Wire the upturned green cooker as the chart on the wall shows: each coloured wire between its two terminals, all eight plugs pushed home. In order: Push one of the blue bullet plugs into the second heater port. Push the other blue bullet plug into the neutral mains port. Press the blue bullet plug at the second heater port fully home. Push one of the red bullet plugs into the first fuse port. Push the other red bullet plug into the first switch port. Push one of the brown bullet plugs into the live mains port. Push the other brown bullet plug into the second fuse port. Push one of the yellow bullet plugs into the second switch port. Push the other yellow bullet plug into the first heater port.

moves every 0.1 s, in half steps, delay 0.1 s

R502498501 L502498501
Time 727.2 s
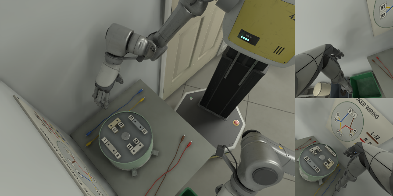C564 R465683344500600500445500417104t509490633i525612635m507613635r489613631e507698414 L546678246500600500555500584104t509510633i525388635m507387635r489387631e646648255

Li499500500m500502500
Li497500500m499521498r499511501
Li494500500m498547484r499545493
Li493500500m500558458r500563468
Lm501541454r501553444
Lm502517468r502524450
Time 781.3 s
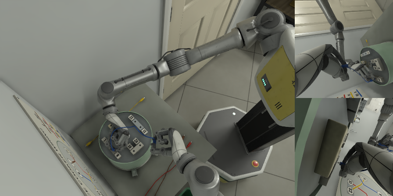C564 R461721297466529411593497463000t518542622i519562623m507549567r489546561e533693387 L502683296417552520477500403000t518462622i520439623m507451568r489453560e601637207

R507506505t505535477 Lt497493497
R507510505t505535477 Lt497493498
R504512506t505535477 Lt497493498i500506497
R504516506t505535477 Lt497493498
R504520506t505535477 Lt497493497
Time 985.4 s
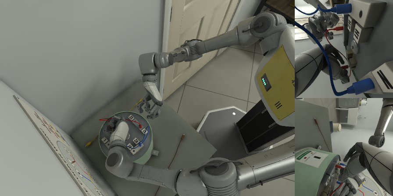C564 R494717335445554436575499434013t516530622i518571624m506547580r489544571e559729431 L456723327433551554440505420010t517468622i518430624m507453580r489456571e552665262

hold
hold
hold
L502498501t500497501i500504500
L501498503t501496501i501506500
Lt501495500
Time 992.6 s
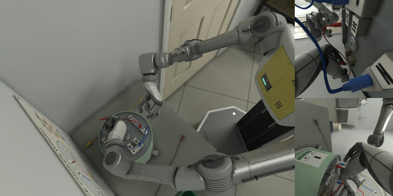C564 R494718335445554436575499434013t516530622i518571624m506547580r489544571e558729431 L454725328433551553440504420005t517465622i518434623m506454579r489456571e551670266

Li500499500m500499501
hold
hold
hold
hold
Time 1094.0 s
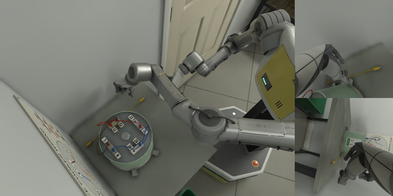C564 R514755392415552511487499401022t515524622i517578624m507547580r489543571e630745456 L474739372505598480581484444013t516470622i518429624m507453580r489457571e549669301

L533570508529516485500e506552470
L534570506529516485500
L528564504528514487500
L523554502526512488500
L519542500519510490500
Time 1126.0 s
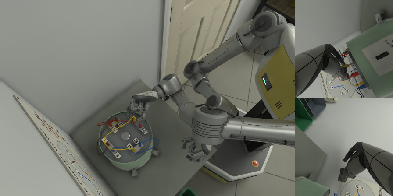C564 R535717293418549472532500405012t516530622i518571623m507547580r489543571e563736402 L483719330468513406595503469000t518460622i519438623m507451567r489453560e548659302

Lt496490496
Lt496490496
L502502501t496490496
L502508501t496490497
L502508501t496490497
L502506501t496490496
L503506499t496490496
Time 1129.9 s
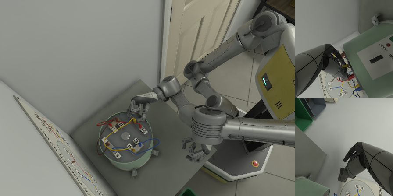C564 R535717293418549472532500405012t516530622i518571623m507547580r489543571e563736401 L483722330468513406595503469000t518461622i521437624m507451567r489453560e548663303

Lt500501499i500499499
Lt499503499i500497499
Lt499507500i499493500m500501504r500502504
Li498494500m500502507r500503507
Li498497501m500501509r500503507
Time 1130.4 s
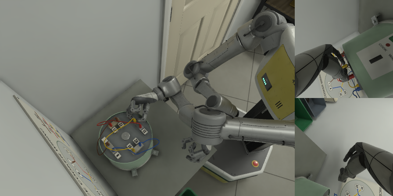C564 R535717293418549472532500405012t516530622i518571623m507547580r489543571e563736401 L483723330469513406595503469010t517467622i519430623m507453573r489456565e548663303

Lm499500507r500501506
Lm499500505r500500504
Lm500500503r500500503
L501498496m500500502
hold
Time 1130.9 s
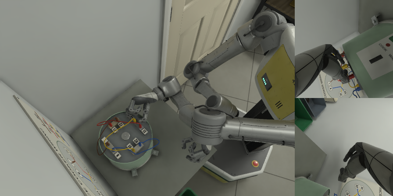C564 R535717293418549472532500405012t516530622i518571623m507547580r489543571e563736401 L483723330469513406595503469010t517468622i519430624m507453580r489457571e548663303

L503496497
Li499500500
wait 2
Lt500499501i500503500
Lt501496501i501506500
hold
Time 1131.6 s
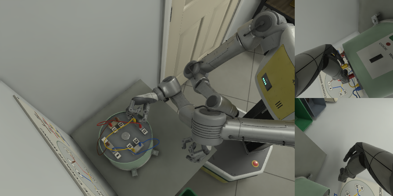C564 R535717293418549472532500405012t516530622i518571623m507547580r489543571e563736401 L483722329468513406595503469009t517468622i518431624m507453580r489457571e548663303

Lt501494500i501506500
Lt501494500i500506500
Lt501494500i500501500
Lt500498499i500502498
Lt501494497i502508496m500500499r500500499
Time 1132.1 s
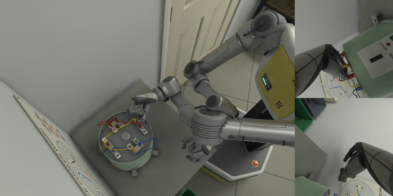C564 R535717293418549472532500405012t516530622i518571623m507547580r489543571e563736401 L483722329468513406595503469000t518461623i519436625m507453580r489457571e548663303

Lt501489495i502513493m500500496r500500497
Lt501486495i503515493
Lt501487495m500500497r500500497
Lt501487495m500500497r500500497
L503500499t501488495m500500497r500500497
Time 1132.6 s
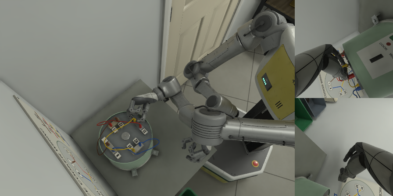C564 R535717293418549472532500405012t516530622i518571623m507547580r489543571e563736401 L483722329469513406595503469000t518460622i521438624m507453575r489457567e548663303

Lt501488495m500500497r500500497
Lt501488495m500500497r500499497
Lt502483493i502518490m500500497r500499497
Lt503472485i504528480m500499498r500499498
L503502499t505465479i508533473m500499498r500499499
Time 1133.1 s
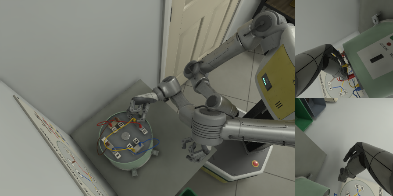C564 R535717293418549472532500405012t516530622i518571623m507547580r489543571e563736402 L483722329469513406595503469000t518460622i519438624m507453571r489456562e548663303

Lt505464479m500499498r500499499
L503504499t505465479r500499499
L503506499t504465480i508533474r500499499
L502510501t504466480
L500512500t504466480
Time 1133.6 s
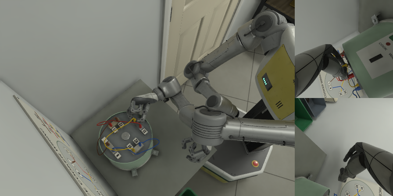C564 R535717293418549472532500405012t516530622i518571623m507547580r489543571e563736402 L483723329469513406595503469000t518458621i519438623m507452568r489454561e548663303

L501514498t504466480
L503516499t504466480
L502518501t504466480m500499499
L501520498t504466480
L501518498t504466480
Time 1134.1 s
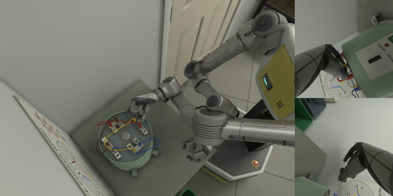C564 R535717293418549472532500405012t516530622i518571623m507547580r489543571e563736402 L483724329468513406595504469000t518458621i519438623m507451568r489454561e548665303

L501520498t504466480
L501522498t504466480
L498500499500500500500t504466480
L499496497t505465479
L499498496498500499500t505465479
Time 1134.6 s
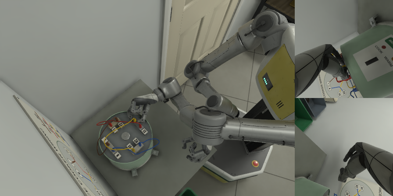C564 R535717293418549472532500405012t516530622i518571623m507547580r489543571e563736402 L483725330468513406595504468000t518459621i519439622m507451567r489454561e549665303

Lt505465479
Lt505465479
Lt505465479
Lt505465479
L499498496t505465479
L499496496t505465479
L499494496t505465479
Lt505465479
Lt505465479
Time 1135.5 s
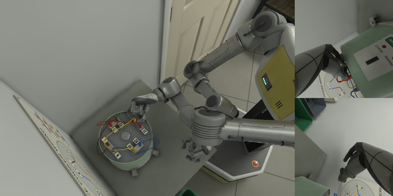C564 R535717293418549472532500405012t516530622i518571623m507547580r489543571e563736401 L483725330468513406595503468000t518458621i519439622m507451567r489454561e548665303

Lt505465479
Lt505465479
Lt505465479
L499492496t505465479
Lt505465479
Lt505465479
Lt505465479
Lt505465479
L503498499500500500500t505465479
Lt505465479
Lt505466479
Lt505466479
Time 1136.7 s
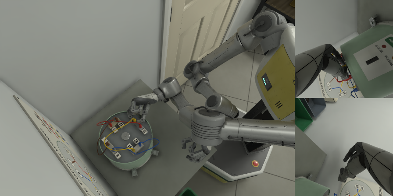C564 R535717293418549472532500405012t516530622i518571623m507547580r489543571e563736401 L483725330468513406595503468000t518458621i519439622m507451567r489454561e548665303

Lt505466479
Lt502481491i504519489
Lt500499500i500501500
Lt500501500i500499500
hold
Lt500500499i500500499
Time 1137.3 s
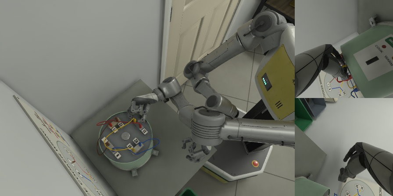C564 R535717293418549472532500405012t516530622i518571623m507547580r489543571e563736402 L483725330468513406595503468001t518461622i519436623m507451567r489454561e548665303

Li500499500
Lt500504500i500496500m500500501r500500501
Lt498510500i499490500m500501505r500502505
Lt498512500i499490500m500502508r500503507
Lt499507501i499495501m500502508r500502507
Lt500502501i500500501m500500506r500500505
Lm500500505r500500503
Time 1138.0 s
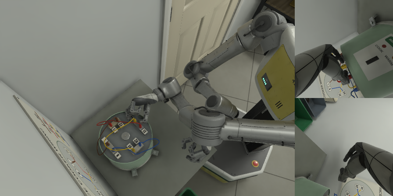C564 R535717293418549472532500405012t516530622i518571623m507547580r489543571e563736401 L483725330468513406595503468016t516472622i518426623m507453576r489457568e548665303

Lt500499500i500501500r500500502
hold
hold
hold
L504488506503500499500
L508468518505502498500
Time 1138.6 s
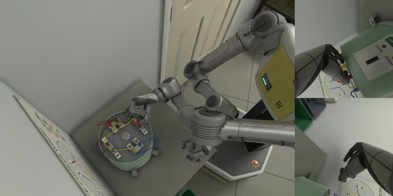C564 R535717293418549472532500405012t516530622i518571623m507547580r489543571e563736401 L483724330468514406595502468015t516471622i518428624m507453580r489457571e548664303

L516450538510504495500
L523438559515506493500
L527432573518506492500e501452520
L531434579519506490500
L530442577519506490500
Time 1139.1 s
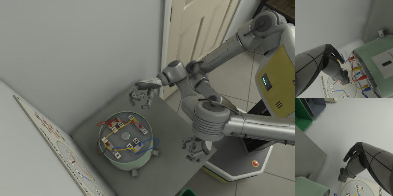C564 R535717293418549472532500405012t516530622i518571623m507547580r489543571e563736402 L489709347465529411593500463015t516471622i518428624m507453580r489457571e549653306

L527450567518506492500
L523458555513506494500
L516468538508504496500
L510480520505502498500
L505490508
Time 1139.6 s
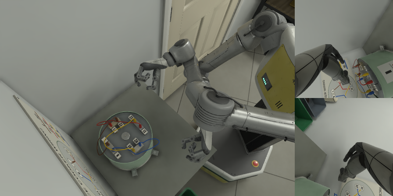C564 R535717293418549472532500405012t516530622i518571623m507547580r489543571e563736402 L494700361463541416591499459015t516471622i518428624m507453580r489457571e550648310

hold
hold
hold
hold
hold
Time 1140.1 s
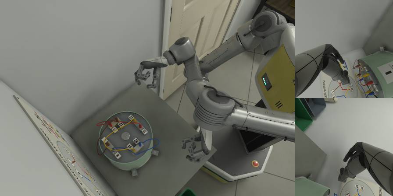C564 R535717293418549472532500405012t516530622i518571623m507547580r489543571e563736402 L494700361463541417591499459015t516471622i518428624m507453580r489457571e550648311

hold
hold
hold
hold
hold
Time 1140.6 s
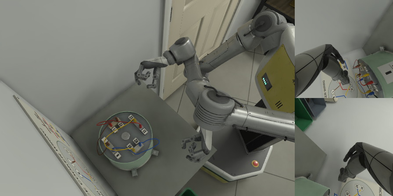C564 R535717293418549472532500405012t516530622i518571623m507547580r489543571e563736402 L494700361463541417591499459015t516471622i518428624m507453580r489457571e550648311

done
